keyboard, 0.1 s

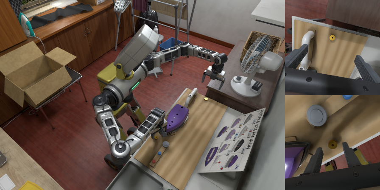R 83 1013 602, 1 100 0, -83 0 -56, 46. L 466 895 922, 0 100 0, 81 0 -58, 110. Base. Camera 1065, 0 74 68, 100 0 0

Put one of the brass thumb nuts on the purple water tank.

R> f1
